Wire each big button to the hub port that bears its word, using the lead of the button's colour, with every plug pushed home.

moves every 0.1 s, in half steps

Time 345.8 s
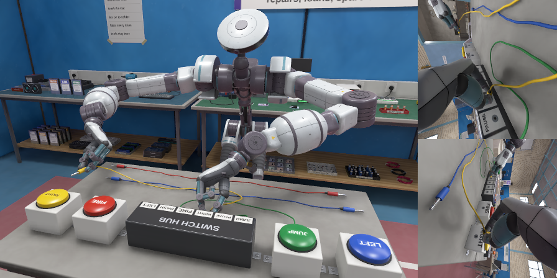C521 R389615478465557426588493453000t521543653i524572655m509556578e373581640 L498630431485559421597493477000t521456653i524428655m509445579e636571505

hold
R499512494500496500500
R498526486503488500500
R496550475503480500500
R497562466503474500500
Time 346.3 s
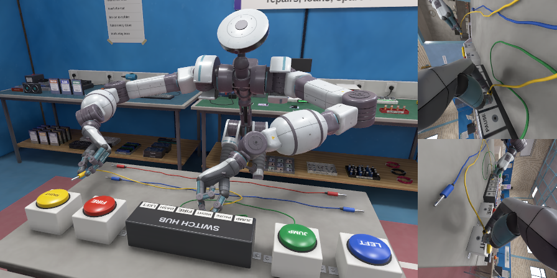C521 R389620475470558424591493459000t521543653i524572655m509556578e373584636 L498630431485559421597493477000t521456653i524428655m509445579e636571505

R494562459503474500500i501493498
R492546455501478498500i501494498
R493526458500488500500
R494510464 Lt500491498i501509498
R492500473i501493498 Lt501490497i502511497
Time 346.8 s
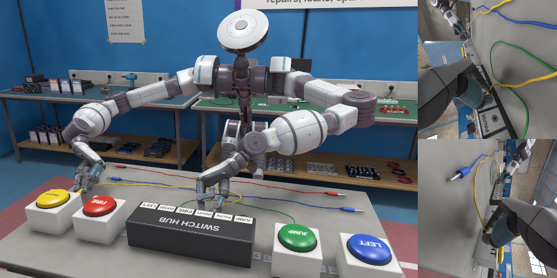C521 R388630465483559421596493474000t521543653i524572655m509556578e377596624 L498630431485559421597493477000t521456653i524428655m509445579e636571505

R494498481i501494498 Lt501488497i502512496
R498500489 Lt500493498i501507498m500500499
Lt500494498i501506498
hold
hold
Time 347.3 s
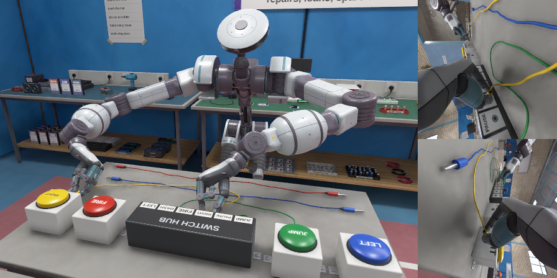C521 R387630462482559421596493473000t521543653i524572655m509556578e378597621 L498630431485559421597493477000t520457653i524428655m509444578e636571505

R498500496t502509497i501491497m500500501 L500500497t501490497i502509497m500500501
R495500489500498500500t502510497i502489497 Lt501488497i502511497
R496500485t502511497 L501500496
R496498485 L499502494i501511496
R496498485t501513496i501486496m500500499 L500500493t501487496i501514495
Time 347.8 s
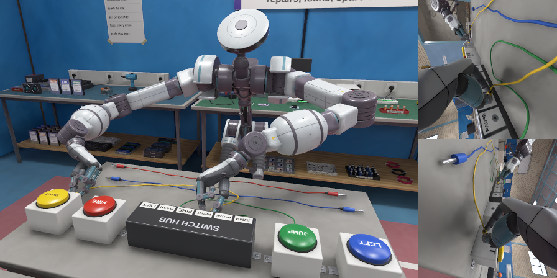C521 R387630460483559421596493474000t521544653i525572655m509556579e379598618 L498630431485559421597493477000t520456653i525429655m509444579e635571505

R496500485t502516495i502484494 Lt502484495i502516494
R498502489t502518494i503482493 Lt502481494i503518493
Rt503521493i504480492 Lt503479493i504520492
Rt503524491i504478491 Lt503476491i504523490m500500499
Rt502525490i503477490 Lt503475491i504524490
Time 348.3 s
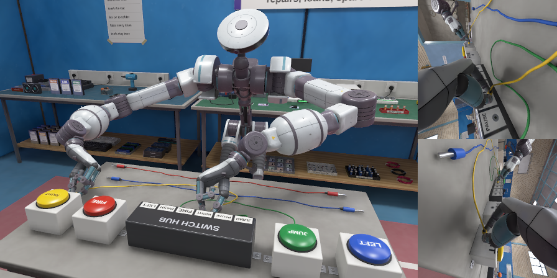C521 R386630459483559421596493474000t522544653i526571655m509556578e380598617 L498630431485559421597493476000t521455653i525429655m509444579e635571505

hold
Lt503476491
hold
R498500496t502512496i502488496 L500502497t501488496i502512496
R498500499t500500501i500499500 L500502500t500500501i500501500
R500502503t500499500i500501500 L500502503t500501500i500499500
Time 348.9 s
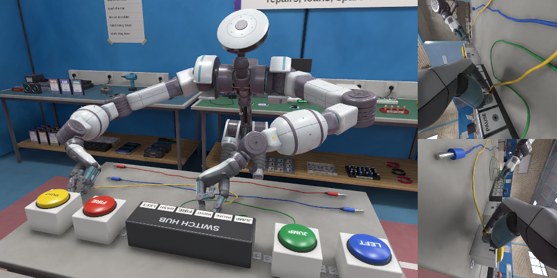C521 R386630459483559421596493474001t521543653i524572655m509556578e379598617 L498630431485559421597493476000t520457654i524428655m509444578e635571505

R501502506 L502504504
R503504510500498500500t500500499i500501499 L503506510t500500499i500500499
R508504516 L503506517500502500500t501501499i500500499
R509506519500498500500t500499500i499502500 L503504520t501503500i500498500
R507504515t501499500i500502500 L503502517500502500500t501502500i500498500
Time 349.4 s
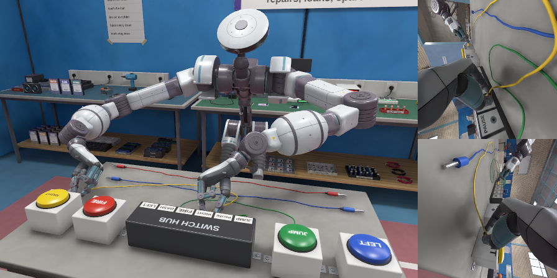C521 R388631462484559421597493475003t520541653i524574654m509556578e379598620 L499631434484559421597493476004t521460653i524426654m509444578e637572506

R504504508501498498500i500501500 L501502508
Ri500501500m500500502 Lm500501503
Lm500501505
Rt500499500m500499508 Li500499500m500501510
Ri500501500m500497508 Lm500501509
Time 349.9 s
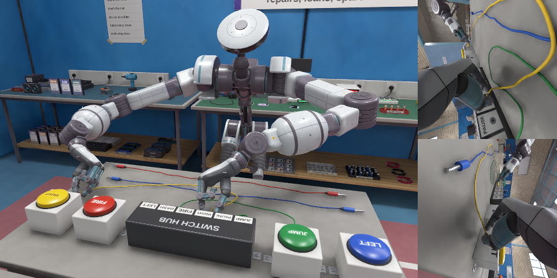C521 R388631463485559421597493476004t521541653i524575654m509555584e379598620 L499632435484559421597493475005t521460653i524424654m509446586e638572506

Rt500500501m500499511 Lt501499500m500500509
Rt500504501i500497501 Lt501496500i500503500
hold
Rt500506500i500496500 Lt500496500
Rt500501500i501494500 Lt500501500i500503500
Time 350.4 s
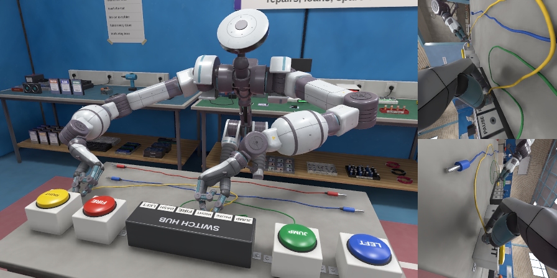C521 R388631463484559421597493476000t521543654i524573655m509554592e379598620 L499631435484559421597493475000t522457653i524427655m509446593e638572506

Rt500500499i501494500 Li500503500
Ri501494500 Li500503500
Rt501507498i501495498 Li501504500
Rt501511497i501494497m500500498
Rt501512497i501494497m500499496 Lt500497499i500502499
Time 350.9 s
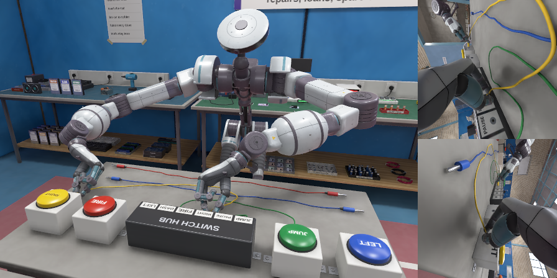C521 R388631463484559421597493476000t521545653i525568655m509554591e379598620 L499631435484559421597493475000t521459653i525431655m509446593e638572506

Ri501492497 Lt500494498i500504498m500500498
R501500496t501511497i501491497m500500496 L500502497t500493499m500500496
R500500493t501511497i502490497m500500496 L500500493t500495499
R498500486t501512496i502489496m500500496 L496500488m500500496
R497500480t501513496i502488496m500500496 L495500482i501504499m500500497
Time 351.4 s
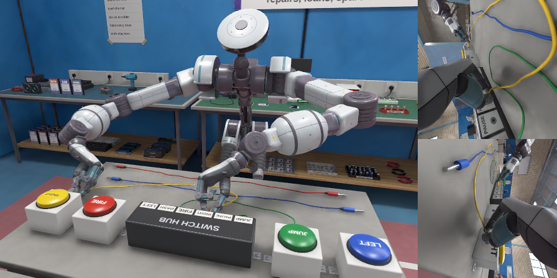C521 R388631462485559421597493476000t523546653i525568655m509554585e379598620 L499631434484559421597493475000t522456653i525431654m509446588e637572506

R496500475t501514496i502487495m500500496 L494502477
R495504472t500515496i502487495m500501497e506498475 L495504472
R493504471t500516495i502486495e507500476 L496504471
R494502474t500517494i502485494m500501500 L496504475m500500501
R496504475t500515495i502487495m500500501 Lt498495499
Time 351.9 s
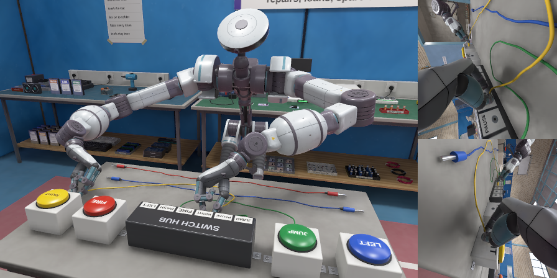C521 R387630459485560421597493476000t524546653i525567655m509555581e380598616 L498631431484560421597493475000t524457653i525433654m509446587e635571505

Rt499511497i501491497m500500502 L497506480t497495499
R496504478497500500500t498507498i500495498m500500503 Lt498495499m500500501
hold
Rm500500503
R499504484 L499508487
R503504500i501495499m500500503 L503508500
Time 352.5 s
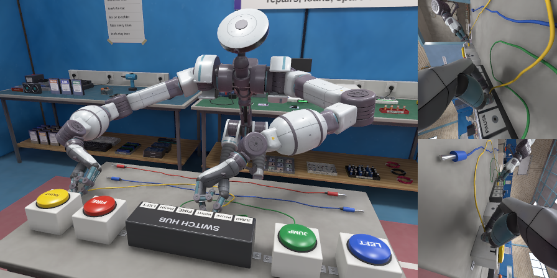C521 R387630459484559421597493476000t525545653i525567654m509555586e380598616 L498631431484560421597493475000t524457653i526433654m509446588e635571505

R505506506 L504508505
R504504505 L504506505
Lt500495499
Rt500510498i501494498 Li500505499
Rt500511497i501493497m500500499 Lt500494498
Ri501492497 Li501506498m500500499
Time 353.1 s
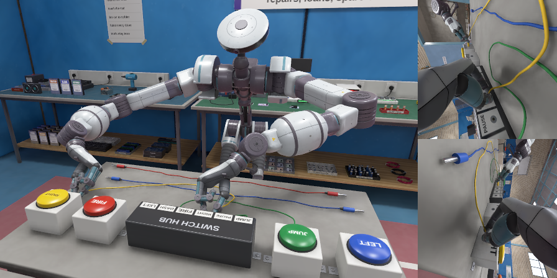C521 R387631460484559420597493476000t522545654i525567654m509555587e379598618 L499631432484559421597493475000t521455653i525432655m509446588e636572505

R501502498t500506498i500497499m500499500 L500500497t500497499i500502499m500500501
R502500497t500498499i499506500m500499504 L499500494t500503500i499494500m500500503
Rt500493499i499511500m500500506 Lt500507501i498489501m500500505
Rt500492500i499512500 L500500497t500508501i499489501
Rt499493500i499508500 Lt500507500i499493500
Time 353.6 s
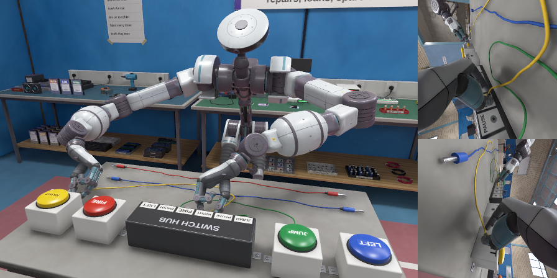C521 R388631460484559420597493476006t522539653i524577654m509554592e380599618 L498631432484559421597493475006t521461653i523423655m509446592e636572505

R499498502t500497500 L500498503t500503500i500498500
R500486510 L502484511
R506474523500502500500 L509472521500498500500
R514464536502512501500 L534462531500490500500
R523466543502524501500 L562462536500480500500e560504525
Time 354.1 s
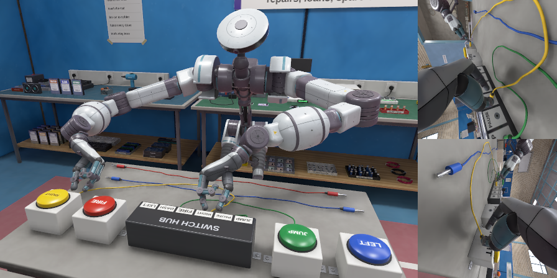C521 R389626465480559422595493470011t522536653i523580654m509555593e378595622 L503626436488559421598493479010t521464653i523420655m509446592e640571507

R529474542502530501500 L583470531499472502500e564514530
R529486535503532500500 L589480523499468502500e563518532
R526492528503532500500 L588492518499466502500e560520533
R526496526501530498500 L583496514499468502500
R523494526500530500500 L581496513499468502500
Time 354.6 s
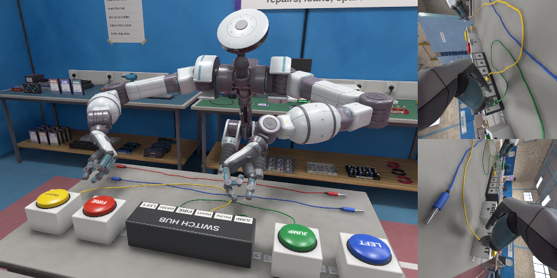C521 R394623473461560430585494448011t522536653i523580654m509555593e374585633 L523622441506559419600495504010t521464653i523420655m509446592e655575515

R525496527503532500500 L587498512499466502500
R526496528503534500500 L592502511499464502500
R528496530503538500500e503514500 L599504509499462502500e544504531
R528496530502540501500 L604504509499460502500
R528496530502540501500 L608502510499460502500
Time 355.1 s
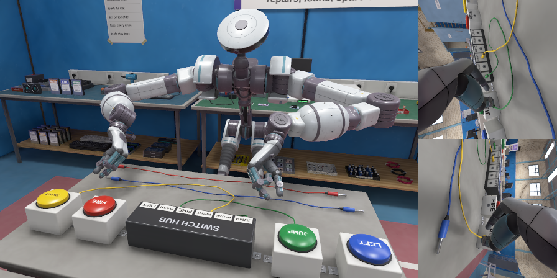C521 R401622481440561448563495422011t522536653i523580654m509555593e374587634 L551622444531559425593498537010t521464653i523420655m509446592e667577523

R529498532503540502500 L608504513500458500500
R529500532503542502500 L608502510500458500500e537498531
R527502531503542502500 L606502509500458500500e534494529
R528504530503542502500 L609502508499458502500e534494531
R528504530504542501500 L608504510499458502500e534496531
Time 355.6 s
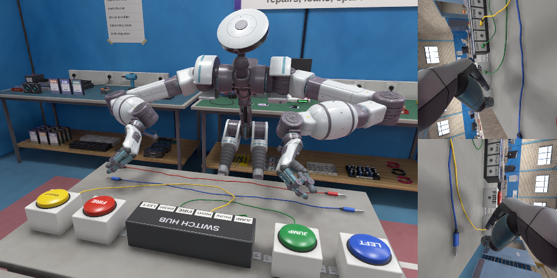C521 R407622491426561473532497405011t522536653i523580654m509555593e377595627 L579622447554559441574500567010t521464653i523420655m509446592e677578532

R528504530504542501500 L609504508499458502500
R525504530504542501500 L607504507502458501500
R523504526503538502500 L596502506502464501500
R521504522503532502500 L579502506500470500500
R514504515503522502500 L555502505500478500500
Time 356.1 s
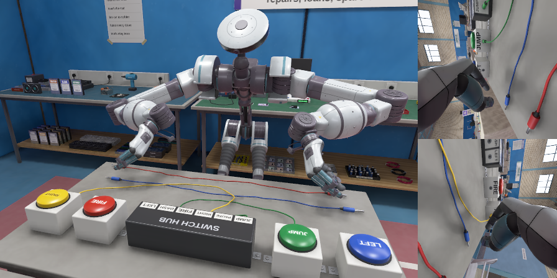C521 R413622498421562497502498400011t522536653i523580654m509555593e382604613 L604623450569560460550501586010t521464653i523420655m509446592e685577539

R507502507504512501500 L530502502500488500500e504492505
R502502504504506501500 L513500499501494498500
hold
hold
hold
L502500501
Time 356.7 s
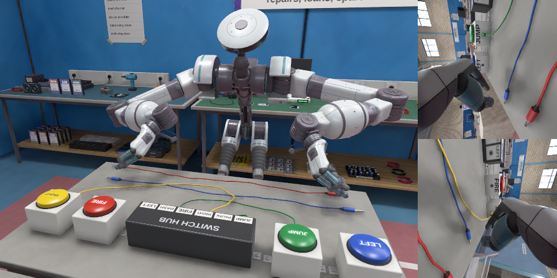C521 R413622499421561502498500400011t522536653i523580654m509555593e384605610 L607623450571560463547500588010t521464653i523420655m509446592e685576540

hold
hold
hold
R497508498497506500500 L502508497497496500500
R494518498496512502500 L503518495496490502500
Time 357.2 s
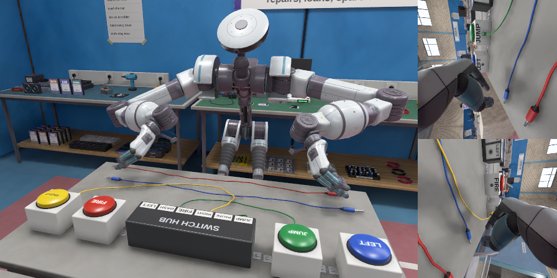C521 R413623499421561503496499400011t522536653i523580654m509555593e384605610 L607624450571560463545501589010t521464653i523420655m509446592e685576540

R488532496494520501500e510516485 L507532493493480503500
R483540496492526501500 L507542493493476503500
R481544496492528501500 L509546491492476501500
R485544497493524503500 L507544493493478503500
R490536498496516502500 L505536496494486501500
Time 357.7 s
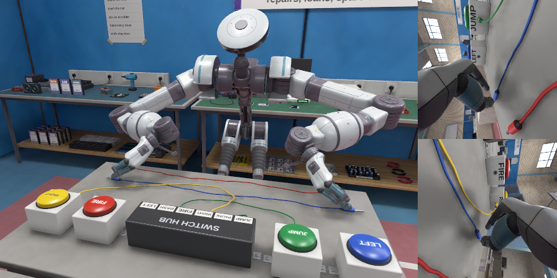C521 R409632499422561515477494403011t522536653i523580654m509555593e388611606 L609633449575560473529507596010t521464653i523420655m509446592e680582535

R496532499497508500500 L501530498
R499526502 L500524500500498500500
R500522500 L500520500
R500514500 L500512500
hold
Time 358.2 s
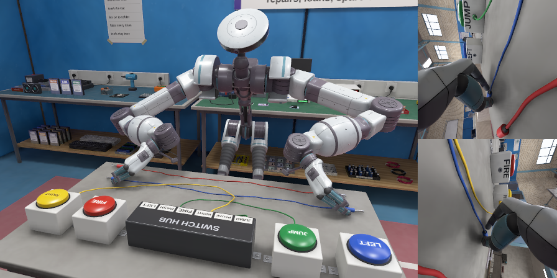C521 R409638499423561517473492404010t520537653i523580654m509555593e389614606 L609639449576560475525508596010t520464653i523420655m509446592e678585534

Ri500499501
Rt502500501
Lt502500500
R500502500t501502501i500498500 Lt501496500i500505500
R500500500t502505500i501495500 L501500498t501495500i500506500
Rt502506500i501493500 Li501507500
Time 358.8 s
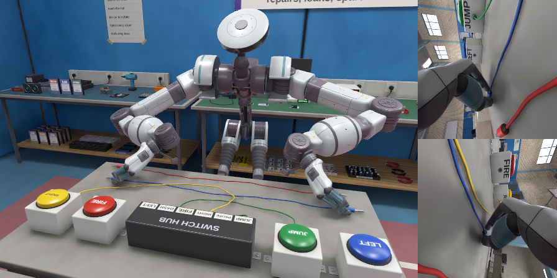C521 R409638499423561517473493404008t520538654i523577655m509555593e389614606 L609639449576560475526507596006t520461653i524424655m509446592e678585534

Rt502506500i501493500 Lt501495500i501507500
Rt501505500i501493500 Lt501496500i501507500
Rt501502499i500497499 Lt501500500i500503499
Rt501507498i501492497m500500498 Lt501495498i501507497m500500499
Rt502512496i502488495m500499496 Lt502488496i502512495m500500496
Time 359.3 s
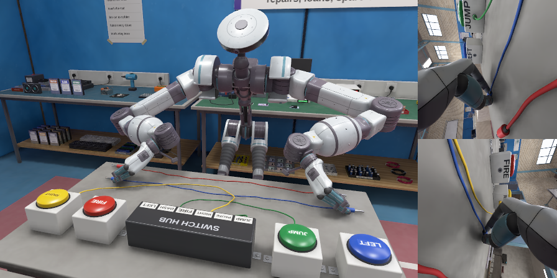C521 R409638499423561517473492404001t521542653i524572655m509555593e389614606 L609639449576560475526508596002t521459653i524429655m509446592e678585534

R501492498t501509497i501491497 L500492500500502500500t502484495i502515494e503488500
R505476496500498500500t501507498i501494498m500500496e495486494 L498476496500504500500m500500496
R515458489500490500500m500500496 L497458490501512498500m500500496
R528448481499478502500m500500496 L494446484501522498500i502514495m500500496
R542450475499468502500m500500496 L495446482501530496500m500500496
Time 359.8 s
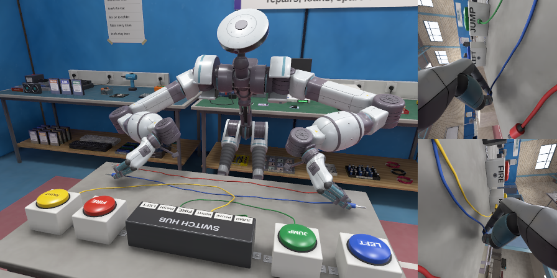C521 R412632497421561511480492402000t521542653i524571655m509554586e388611604 L609632447574560469533507594000t520458653i524431655m509446586e681581536

R548458470499464502500 L495452482501536496500
R550468467499462502500t501509498i501492498m500500496 L495462482501538496500m500500496
R551474465499460502500t502510497i502490497m500500496 L497468480502540497500
R550476467500460500500t502512497i502489497e490480503 L497470480502540497500
R549476466500460500500t502513496i502487495m500501498e489478505 L497472480502540497500m500499498
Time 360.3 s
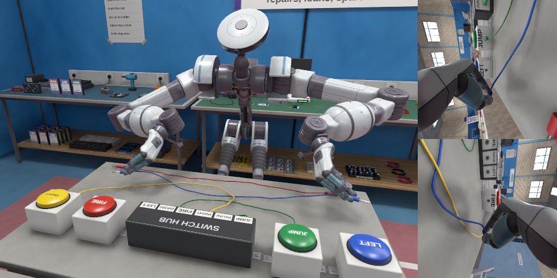C521 R424623487421559485513492401000t521543653i525571655m509554580e387608604 L607622441563557448562503579000t520458653i524430655m509446581e689576545

R549478466500460500500t502514496i502486495m500502498e490480503 L497474480502540497500
R550484467499460502500t502515495i502485494 L497478480502540497500
R549486466499460502500 L498482479502540497500
R547486465500460500500i502486495 L498484479502540497500
R547488465498458499500 L499488477502540497500
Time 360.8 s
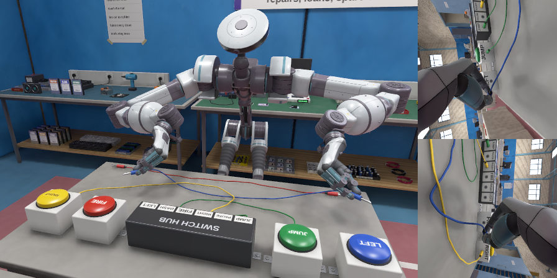C521 R437618478430558459545492411000t520543653i524571655m509556578e385604604 L605616435545556430584499554000t520458653i524430655m509445579e695571553

R547490465498458499500 L497490476502540497500e513480519
R546492466500460500500e493482500 L497490476502540497500
R545494463500460500500e496480495 L497492476502538497500
R545492463497460500500e497478493 L499494477502538497500
R545498463498460499500 L497496476502540497500
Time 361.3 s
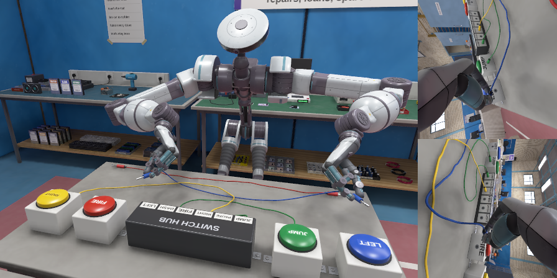C521 R450616468447557437573493432000t520543653i524571655m509556578e385600603 L603614429522556420597495523000t520458653i524430655m509445579e697567556

R541496465500462500500 L497496476502536497500
R533498470500468500500 L498496479501530498500
R525498478500476500500 L499498484501522498500
R512500489 L501498491500512500500
R505500496500494500500t502510497i501490497 L500498497500506500500
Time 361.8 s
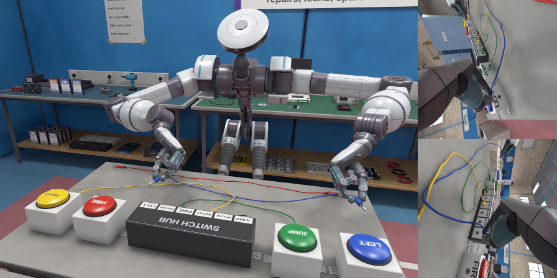C521 R458615461463557427587493451000t520543653i524571655m509556578e385597600 L602613424504556418600493500000t520458653i524430655m509445579e696565555

R501502498t502506498i501494498
hold
hold
hold
hold
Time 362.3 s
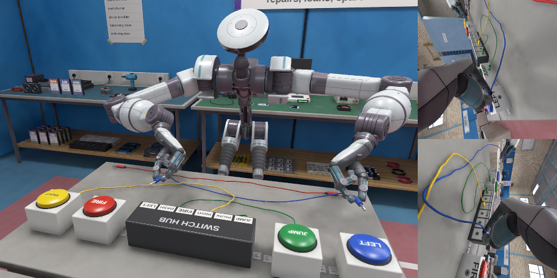C521 R458615461464557426587493452001t521542653i524571655m509556578e385596599 L602613424503556417600493499000t520458653i524430655m509445579e696565555

R502512494501494498500 L499516494503506500500
R504526483501488498500 L498532486503512500500
R506546470504478498500 L496558475504520498500
R509560460507472497500 L494572467504526498500
R506558453507472497500t501508498i501493498 L492570460506528499500t503485495i502513495m500500499e468548458
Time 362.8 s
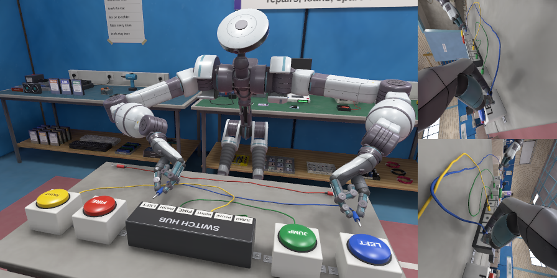C521 R460625454476560423594493466001t521542653i524571655m509556578e385595597 L601625420492559420598492484000t520458653i524430655m509445579e693569550

R503548451504476498500t501509498i501491498 L491556457504522501500
R497526456501486498500t502511497i502490497 L490532459503512500500
R493508465t502509498i502491497 L493512465
R494498474t502507498i501493497 L492496473498500499500
R495496479i500494498 L495498482
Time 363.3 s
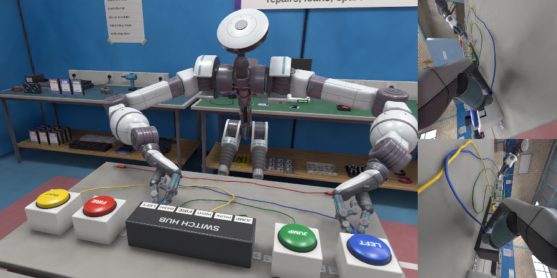C521 R460630445484561422596492474001t521542653i524571655m509556578e388592590 L598631411485560422597493476000t521457652i524430655m509445579e686576541

L498500489
hold
Ri501493498
hold
R500500500
hold
